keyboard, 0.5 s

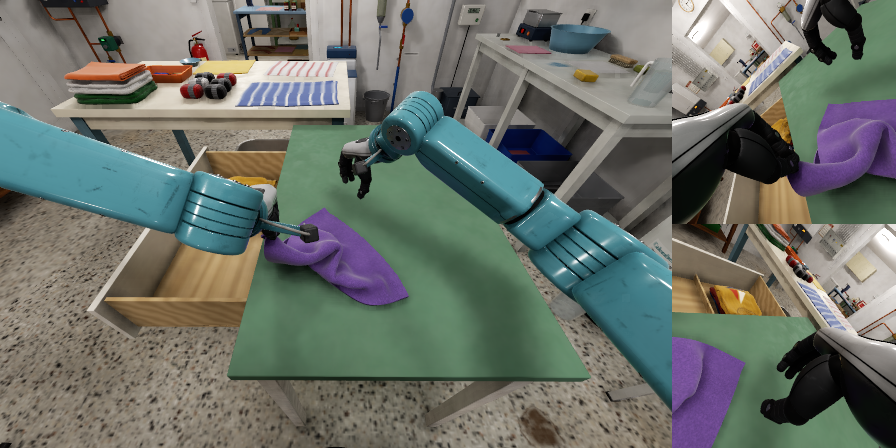R 41 352 464, -3 100 8, -47 -8 88, 43, tips 15 18 124, 21 75 125, 4 75 125. L -117 349 322, -3 99 17, 13 17 -98, 0, tips 15 -40 124, 21 -46 124, 6 -50 125. Base. Head 0 46. Camera 1296, 0 72 70, 100 0 0

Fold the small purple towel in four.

R> a49 f46 w18 k3 q6 l1 x1
